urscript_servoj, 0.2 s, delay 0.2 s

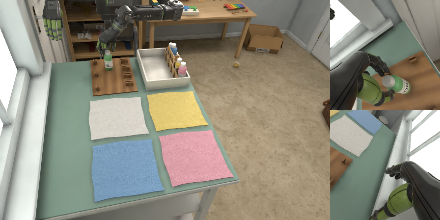R joints -16 147 9 108 119 -31 35, 500 -299 1061, 0 0 -100, 100 0 0, 96, tips 15 -12 123, 21 106 124, 4 106 125, -13 107 122, -28 104 102. L joints 85 16 -82 89 90 -60 -8, 468 -87 929, 0 1 -100, -20 98 1, 38, tips 15 -21 124, 24 -74 125, 6 -74 126, -10 -40 66, -21 -39 59. Torso joints 361. Base. Camera 1691 -54 1682, -69 18 -70, 18 98 7
servoj([-0.2837, 2.5593, 0.1625, 1.8874, 2.0682, -0.5426, 0.6167]) # right
rq_move(0) # right
set_thumb([0.015, -0.012, 0.123]) # right
set_index([0.021, 0.106, 0.124]) # right
set_middle([0.004, 0.106, 0.125]) # right
set_ring([-0.013, 0.107, 0.122]) # right
set_little([-0.028, 0.104, 0.102]) # right
servoj([1.4887, 0.2837, -1.4384, 1.5472, 1.5638, -1.0418, -0.1358]) # left
rq_move(154) # left
set_thumb([0.015, -0.021, 0.124]) # left
set_index([0.024, -0.074, 0.125]) # left
set_middle([0.006, -0.074, 0.126]) # left
set_ring([-0.010, -0.040, 0.066]) # left
set_little([-0.021, -0.039, 0.059]) # left
set_torso([0.361])
set_base([0.000, 0.000, 0.0000])

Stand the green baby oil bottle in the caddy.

servoj([-0.2829, 2.5587, 0.1640, 1.8862, 2.0697, -0.5445, 0.6155]) # right
servoj([1.4789, 0.2845, -1.4425, 1.5462, 1.5564, -1.0328, -0.1390]) # left
rq_move(151) # left
set_thumb([0.015, -0.019, 0.124]) # left
set_index([0.024, -0.073, 0.125]) # left
set_middle([0.006, -0.074, 0.125]) # left
set_little([-0.021, -0.039, 0.060]) # left
set_base([0.000, 0.000, -0.0001])
